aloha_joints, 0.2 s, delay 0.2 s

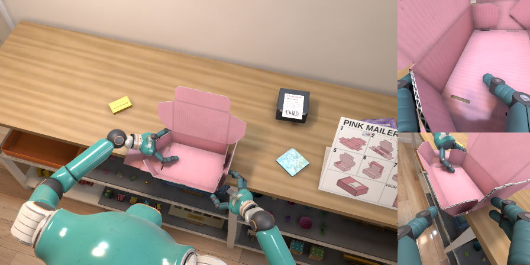R joints 3 58 -10 130 69 -36 49, 403 -186 92, 57 67 -47, 82 -45 35, 86, tips 0 -52 146, 12 52 147, -12 50 147. L joints 38 33 -28 88 82 -48 30, 540 47 23, 34 -80 -49, -94 -29 -18, 74, tips 0 40 145, 12 -53 146, -12 -50 146. Torso joints 468. Base. Camera -222 -340 1459, 50 19 -84, 29 -96 -4
[0.664, 0.578, -0.481, 1.543, 1.423, -0.834, 0.519, 0.59, 0.000, 0.040, 0.145, 0.012, -0.053, 0.146, -0.012, -0.050, 0.146, 0.053, 1.013, -0.171, 2.277, 1.197, -0.629, 0.859, 0.68, 0.000, -0.052, 0.146, 0.012, 0.052, 0.147, -0.012, 0.050, 0.147, 0.468, 0.000, 0.000, 0.000]

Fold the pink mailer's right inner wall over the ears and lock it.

[0.660, 0.576, -0.494, 1.539, 1.401, -0.828, 0.510, 0.64, 0.000, 0.049, 0.146, 0.012, -0.049, 0.146, -0.012, -0.050, 0.146, -0.058, 0.660, -0.184, 2.324, 0.630, -0.567, 0.889, 0.68, 0.000, -0.053, 0.145, 0.012, 0.051, 0.147, -0.012, 0.051, 0.147, 0.468, 0.000, 0.000, 0.000]
